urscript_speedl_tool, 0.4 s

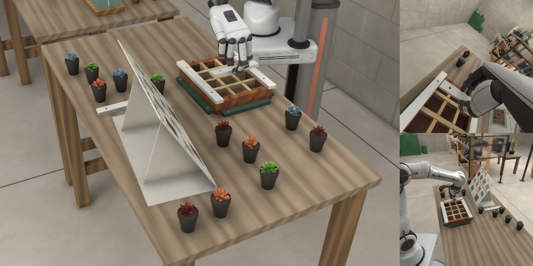R 125 789 1423, 1 100 -2, 49 -2 -87, 23, tips 22 42 177, 34 86 178, 9 86 178, -14 59 81, -31 59 73. Base. Camera 914, 1 60 80, 100 -1 0

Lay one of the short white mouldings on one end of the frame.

speedl(in_tool([0.011, -0.234, -0.003, 0.01, 0.00, 0.01]), a=5)
rq_move(240)
set_thumb([0.000, 0.000, 0.000])
set_index([0.000, 0.000, 0.000])
set_middle([0.000, 0.000, 0.000])
set_ring([0.000, 0.000, 0.000])
set_little([0.000, 0.000, 0.000])
set_base([0.000, 0.000, 0.000])
